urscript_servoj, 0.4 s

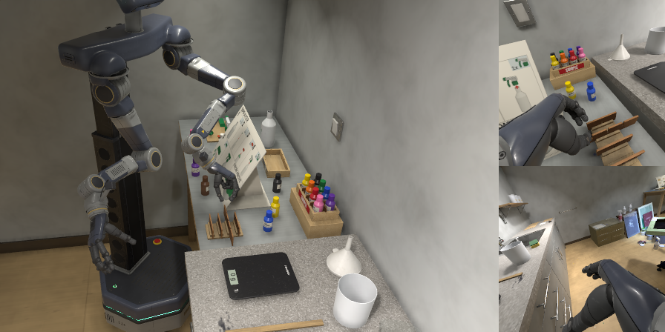R joints -14 18 98 101 29 -60 6, 359 -561 140, 76 7 -64, 9 -100 0, 96, tips 15 -12 123, 21 106 124, 4 106 125, -13 107 122, -28 104 102. L joints -12 73 -110 74 34 -79 151, 492 -127 111, 26 -35 -90, -80 -59 0, 19, tips 15 -30 124, 23 -64 125, 7 -64 125, -10 -40 66, -21 -39 59. Torso joints 726. Base. Camera 1037 -1272 1067, -32 78 -54, 91 41 6
servoj([-0.2452, 0.3186, 1.7090, 1.7629, 0.5050, -1.0428, 0.0968]) # right
rq_move(0) # right
set_thumb([0.015, -0.012, 0.123]) # right
set_index([0.021, 0.106, 0.124]) # right
set_middle([0.004, 0.106, 0.125]) # right
set_ring([-0.013, 0.107, 0.122]) # right
set_little([-0.028, 0.104, 0.102]) # right
servoj([-0.2170, 1.2810, -1.9257, 1.3001, 0.5880, -1.3821, 2.6436]) # left
rq_move(204) # left
set_thumb([0.015, -0.030, 0.124]) # left
set_index([0.023, -0.064, 0.125]) # left
set_middle([0.007, -0.064, 0.125]) # left
set_ring([-0.010, -0.040, 0.066]) # left
set_little([-0.021, -0.039, 0.059]) # left
set_torso([0.726])
set_base([0.000, 0.000, 0.0000])

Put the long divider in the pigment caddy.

servoj([-0.2442, 0.3191, 1.7077, 1.7655, 0.5041, -1.0450, 0.0984]) # right
servoj([-0.2517, 1.1984, -1.9673, 1.1964, 0.5443, -1.3115, 2.6710]) # left
rq_move(205) # left
set_thumb([0.015, -0.030, 0.125]) # left
set_ring([-0.010, -0.040, 0.067]) # left
set_little([-0.022, -0.039, 0.059]) # left
set_base([0.000, 0.000, -0.0002])
